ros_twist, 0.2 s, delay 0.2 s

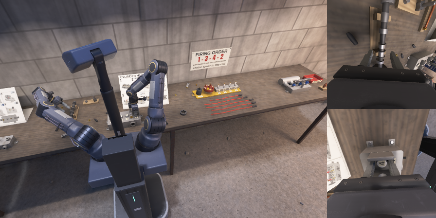R 382 -94 82, 0 1 -100, -100 -1 0, 39. L 565 470 96, -1 -50 -87, 0 -87 50, 52. Base. Camera -635 -103 1037, 72 -16 -68, -23 -97 -2

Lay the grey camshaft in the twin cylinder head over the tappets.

right_twist: {linear: {x: 0.003, y: -0.001, z: 0.142}, angular: {x: 0.00, y: 0.00, z: 0.00}}
right_gripper: {position: 0.040}
left_twist: {linear: {x: 0.000, y: 0.000, z: 0.000}, angular: {x: 0.00, y: 0.00, z: 0.00}}
left_gripper: {position: 0.052}
cmd_vel: {linear: {x: 0.000, y: 0.000}, angular: {z: 0.00}}
